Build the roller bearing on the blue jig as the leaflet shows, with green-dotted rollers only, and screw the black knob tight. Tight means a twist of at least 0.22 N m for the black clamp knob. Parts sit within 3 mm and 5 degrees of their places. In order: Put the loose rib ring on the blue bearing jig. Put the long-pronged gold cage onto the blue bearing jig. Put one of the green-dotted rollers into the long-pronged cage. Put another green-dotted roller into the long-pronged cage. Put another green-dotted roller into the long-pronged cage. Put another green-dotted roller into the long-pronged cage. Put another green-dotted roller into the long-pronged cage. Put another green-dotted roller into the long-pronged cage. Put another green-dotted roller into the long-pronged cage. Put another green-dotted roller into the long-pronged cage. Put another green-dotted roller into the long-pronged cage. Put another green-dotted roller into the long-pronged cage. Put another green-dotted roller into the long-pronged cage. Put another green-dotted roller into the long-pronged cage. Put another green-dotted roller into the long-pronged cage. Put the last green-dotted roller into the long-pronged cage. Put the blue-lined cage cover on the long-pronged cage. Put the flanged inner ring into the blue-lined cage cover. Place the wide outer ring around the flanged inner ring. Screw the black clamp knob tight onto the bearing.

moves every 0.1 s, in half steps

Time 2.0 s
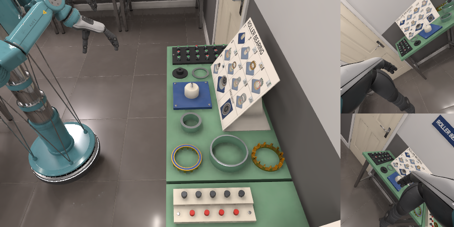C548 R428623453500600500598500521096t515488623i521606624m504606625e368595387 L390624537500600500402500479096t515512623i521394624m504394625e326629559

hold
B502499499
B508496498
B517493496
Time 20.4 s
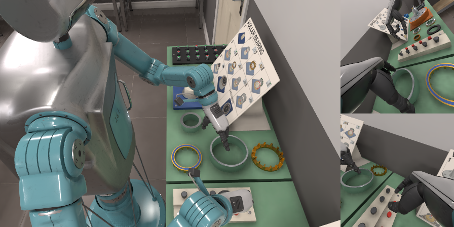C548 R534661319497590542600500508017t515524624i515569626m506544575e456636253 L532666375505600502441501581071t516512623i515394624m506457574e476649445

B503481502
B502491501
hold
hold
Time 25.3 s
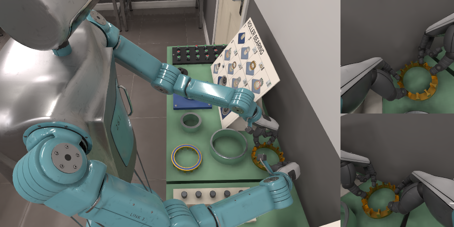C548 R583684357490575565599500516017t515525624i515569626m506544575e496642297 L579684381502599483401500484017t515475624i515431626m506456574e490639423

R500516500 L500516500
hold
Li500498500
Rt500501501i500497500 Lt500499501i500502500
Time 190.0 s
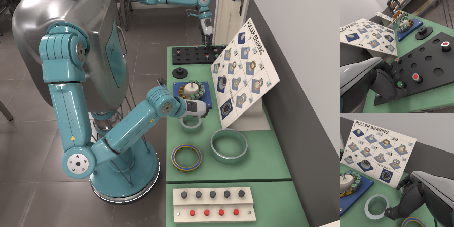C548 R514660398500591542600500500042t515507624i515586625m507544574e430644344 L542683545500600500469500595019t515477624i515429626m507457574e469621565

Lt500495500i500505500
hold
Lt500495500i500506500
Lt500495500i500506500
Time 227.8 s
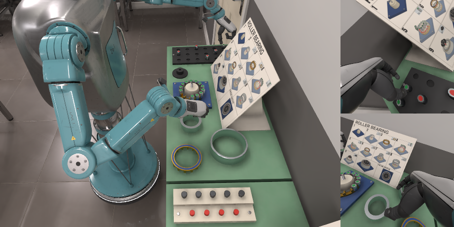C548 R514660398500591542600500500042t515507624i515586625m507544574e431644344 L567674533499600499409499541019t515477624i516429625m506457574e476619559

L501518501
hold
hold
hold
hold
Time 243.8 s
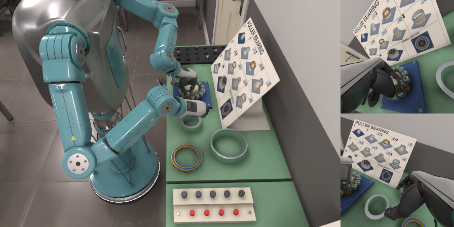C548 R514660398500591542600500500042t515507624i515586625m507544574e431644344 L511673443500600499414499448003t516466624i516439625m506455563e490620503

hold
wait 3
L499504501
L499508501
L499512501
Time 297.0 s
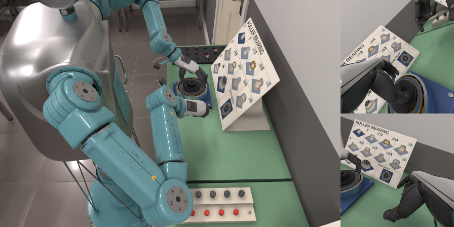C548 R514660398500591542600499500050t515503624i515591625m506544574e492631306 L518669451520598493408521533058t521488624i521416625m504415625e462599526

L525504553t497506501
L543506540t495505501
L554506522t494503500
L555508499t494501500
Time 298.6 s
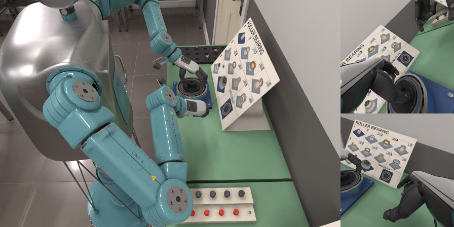C548 R514660398500591542600499500050t515503624i515591625m506544574e492631306 L518669451520598493408521533058t519488624i521416625m504415625e462599526

L525506553t498506500e476484516
L543506540t496504500e497482505
L554506522t495502500e516490491
L557508498t495499500e534500478
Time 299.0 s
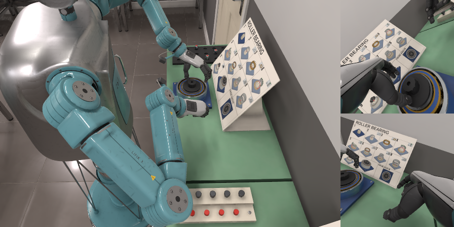C548 R514660398500591542600499500050t515503624i515591625m506544574e492631306 L525669458519598493408520533067t518497624i521416625m504415625e461596527

L554508476t496495500e544502472
L538508458t498492500
L522508446t501490500
L499506445t503490501
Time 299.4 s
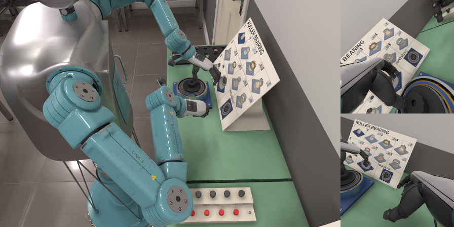C548 R514660399500591542600499500050t515503624i515591625m506544574e492631306 L533670452519598494408520534064t508495623i521416625m504415625e470596521

L476506446t507492501
L456504462t508497501
L445504480t507501501e491516505
L445504504t505503500
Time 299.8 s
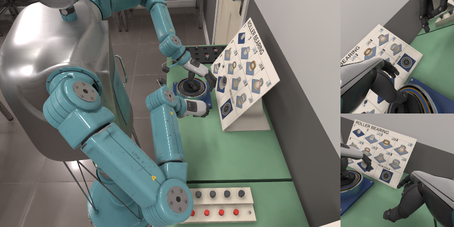C548 R514660398500591542600499500050t515503624i515591625m506544574e492631306 L525670444520598493408521534054t515484624i521416625m504415625e471599519

L450504522t504505500
L463504540t502507500
L480504553t500507500
L493504546t498507500
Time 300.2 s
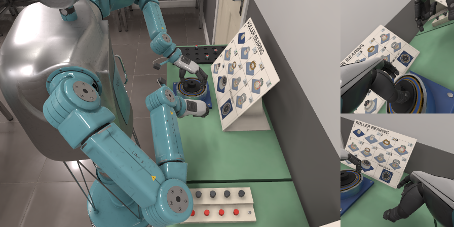C548 R514660398500591542600499500050t515503624i515591625m506544574e492631306 L518670451520598493408521533057t520487624i521416625m504415625e462599526

Lt496507500
hold
Lt495506500
Lt494506500
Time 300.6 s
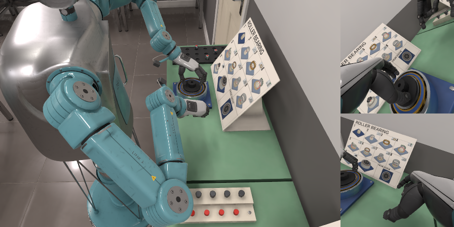C548 R514660398500591542600499500050t515503624i515591625m506544574e492631306 L518670453520598493408521533059t519490624i521416625m504415625e460599527

L500506506501500501500t495499500i500504500m500503500
L501506504505500512500t497496500i500503500m500501500
L501508501509500522500t498483499i500510500m500505500e534464484
L503506500510500526500t500471495i500518498m500510499
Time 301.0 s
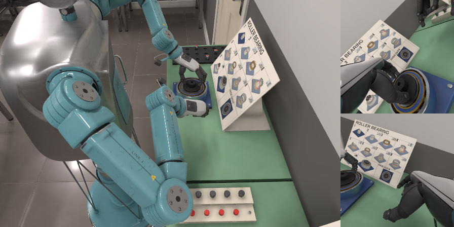C548 R514660399500591542600499500050t515503624i515591625m506544574e492631306 L517670454512599496407512534051t516485624i521421625m504417625e463595526

L500502500508492525500t501472493i500518497m500511498
L501498499505460514500t499508501i500495501m500501501
L504496499502426506500t499512501i500491501m500497501e542524463
L504496499501410501500t500514501i500490501
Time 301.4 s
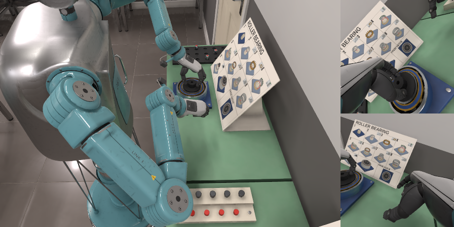C548 R514660399500591542600499500050t515503624i515591625m506544574e492631306 L517671454500600500400500508042t515481624i521425625m504423625e471594520

L501498499501416499500t500505500i500497500e550530448
L499500499501446499500t501500500
Lt500498500i500502500
Lt500498500i500501500
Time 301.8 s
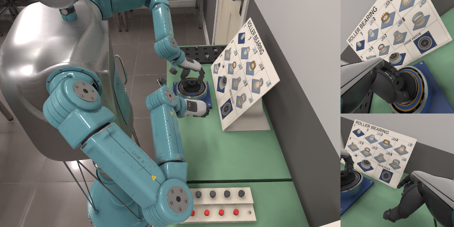C548 R514660398500591542600499500050t515503624i515591625m506544574e492631306 L517671454500600500405500469048t515485624i521422625m504422625e477598513

Lt500496500i500503500m500503500
Lt500495500i500505500m500505500
Lt500495500i500505500m500505500
Lt500496500i500505500m500505500
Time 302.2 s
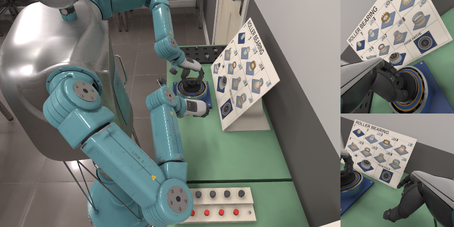C548 R514660398500591542600499500050t515503624i515591625m506544574e492631306 L517671454500600500405500469039t515481624i521426625m504427625e477598513

Lt500496500i500505500m500505500
Lt500496500i500505500m500505500
Lt500496500i500502500m500505500
Lt500496500i500499500m500499500
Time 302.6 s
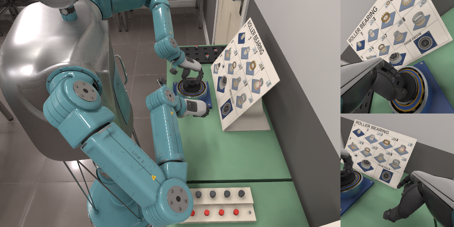C548 R514660398500591542600499500050t515503624i515591625m506544574e492631306 L517671454500600500405500469031t515476625i521430626m504431626e477598513

Lt500492499i500506499m500503499
L500500500t501479494i500516496m501508497
Lt503468488i499524492m501513495
Lt503467486i499523491
L500500500499504499500t503466486i498525491m500514495
L500498500500524500500
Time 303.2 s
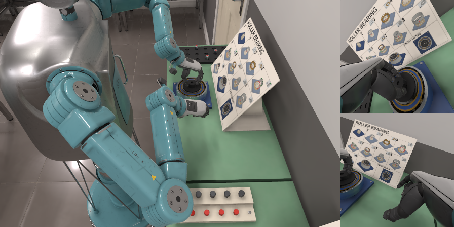C548 R514660398500591542600499500050t515503624i515591625m506544574e492631306 L517671454500600500404500472027t516474624i520432625m503433625e477598514

L500498500500544500500
L500500500500554500500
L500498500500556500500e470474532
L500498500500554500500
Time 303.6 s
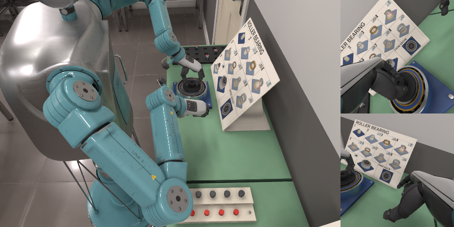C548 R514660399500591542600499500050t515503624i515591625m506544574e492631306 L517671454500600501400500509026t522474624i518432625m503435625e471595520

L501498499499552501500t496466487m502511496
L500498497497550500500t494466486
L499498499499548499500e487470512
L500500497500546500500t491466486
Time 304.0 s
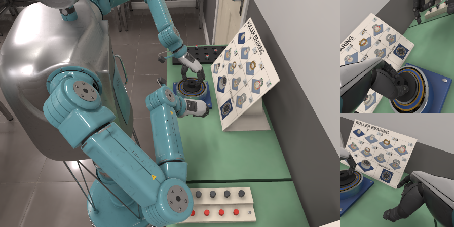C548 R514660399500591542600499500050t515503624i515591625m506544574e492631306 L517671454501600500409500542025t524473624i518432625m503435625e467590523

L500498497500540500500e496476504
L500498497500526500500t488466486
hold
Lt486466486i503526490
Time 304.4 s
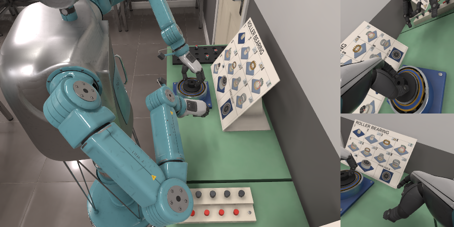C548 R514660399500591542600499500050t515503624i515591625m506544574e492631306 L517671454500600500416500554025t525473624i517432625m503436625e467587524

hold
Lt487467487i502525491
Lt495484496i498510497m501505498
Lt502500500i497498501m500501500
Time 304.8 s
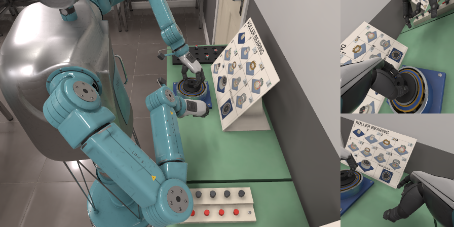C548 R514660398500591542600499500050t515503624i515591625m506544574e492631306 L517671453501600500416500554025t523475624i521434625m503435625e467587524

Lt502501500i497497501m500499500
L500500503i498497500
Lt500501499i499497499m500498499
Lt499502499i499496499m500497499
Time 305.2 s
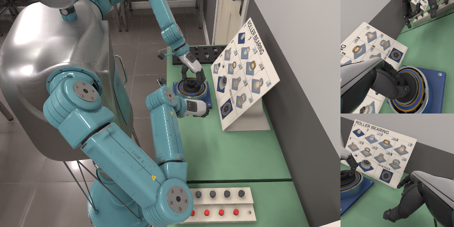C548 R514660398500591542600499500050t515503624i515591625m506544574e492631306 L517671454501600500416500555030t525476624i519429625m503433625e467587524

Lt495509500i500491500m501490500
Lt492509500i501492500m501490500
Lt493506501i502496501m501493501
Lt495502500i502500500
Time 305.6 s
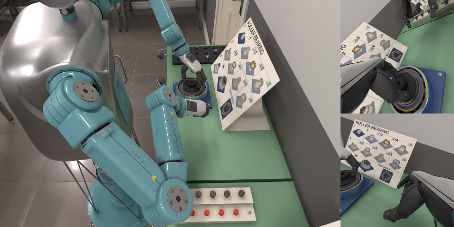C548 R514660398500591542600499500050t515503624i515591625m506544574e492631306 L517671454500600500416500555048t518485624i520421626m504423625e467587524

Lt497500500
Lt498499500
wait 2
L500502500499468501500
L500502500499434501500
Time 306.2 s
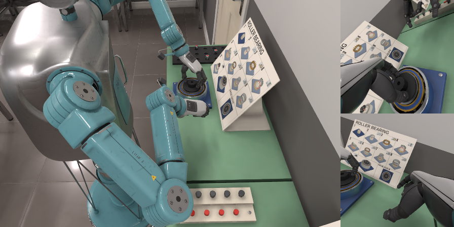C548 R514660398500591542600499500050t515503624i515591625m506544574e492631306 L517671454500600500412500548047t515484624i521423625m504422625e467589524

L500500500500418500500
L500498500501416499500e536536468
L500498497501416499500
L500500497501422499500
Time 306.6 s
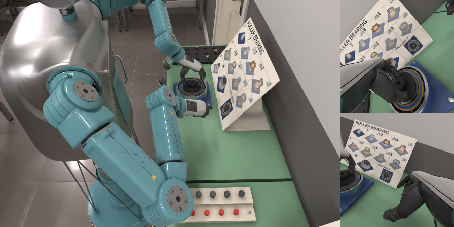C548 R514660398500591542600499500050t515503624i515591625m506544574e492631306 L517671454500600500400500491047t515484624i521423625m504422625e473597518

L500500500501450499500
hold
hold
L499502499501500501500t500497500i500503500m500503500
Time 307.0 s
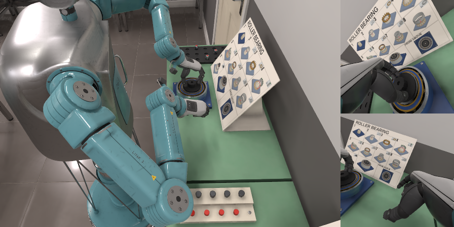C548 R514660399500591542600499500050t515503624i515591625m506544574e492631306 L517670454501600500405501469047t515484624i521423625m504422625e476601514

Lt500495500i500505500m500505500
L500500500i500505500m500505500
Lt500496500i500505500m500505500
Lt500496500i500505500m500505500
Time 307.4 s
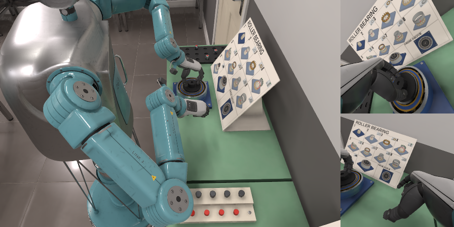C548 R514660398500591542600499500050t515503624i515591625m506544574e492631306 L517671454500600500405500469036t515479624i521428625m504428625e476601514

Lt500496500i500505500m500505500
Lt500496500i500502500m500505500
Lt499500500i500501500m500501500
Lt501487497i500509498m500504498
Lt502474492i499517495m501508496
L499500499500504500500t503465486i499523491m501512495
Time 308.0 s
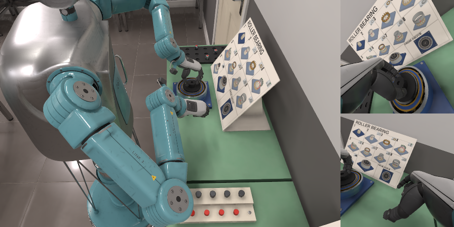C548 R514660398500591542600499500050t515503624i515591625m506544574e492631306 L517671454500600500405500469028t516475624i521432625m504432625e476600514

L500500500500522500500t503466487i499523492e489484515
L500500500500542500500t503466487i499524492m500513496
L500498500499554499500
L500500497497556500500t499466487i500524491m501511496
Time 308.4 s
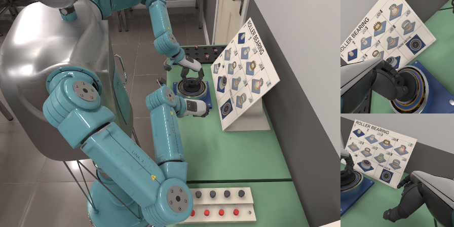C548 R514660399500591542600499500050t515503624i515591625m506544574e492631306 L517671454500600500400500498026t522474624i519431625m503435625e472597519

L500500497499556501500e471476528
L500500494500554500500t494466487i501525491
L499498493500552500500
L499498493499548501500t489467486m501506497
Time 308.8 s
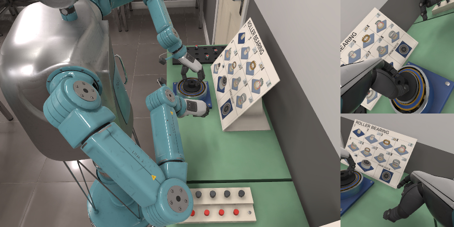C548 R514660399500591542600499500050t515503624i515591625m506544574e492631306 L517671454500600501406500533024t526473624i520432625m503436624e467593523

L500498494497532500500
L499498496t486468487m502509497e500488500
hold
Lt486469487m501511496
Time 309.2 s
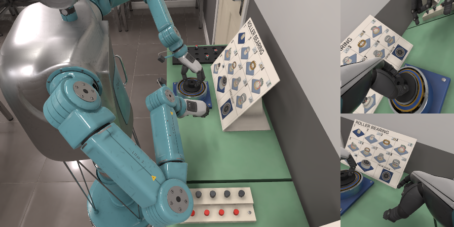C548 R514660398500591542600499500050t515503624i515591625m506544574e492631306 L517671454500600500409501541024t524473624i520433625m503435625e466591524

hold
Lt485469487
Lt491475491i500518494m501508497
Lt495492498i500506498m501503499
Lt500501500i500499500m500499500
Lt500501500i500499500
Lt499501500i500498500m500498500
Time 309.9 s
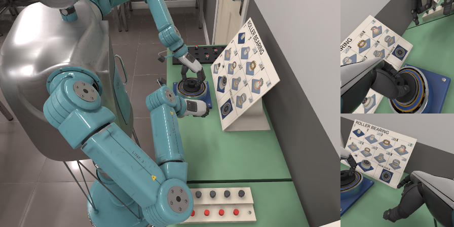C548 R514660398500591542600499500050t515503624i515591625m506544574e492631306 L517670454500600500409501542029t526475624i520430625m503433625e467591524

Lt499502500i500498500m500498500
Lt497506500i500495500m500494500
Lt493511500i501491500m501490500
Lt492508500i501494500m501492500
Lt494504500
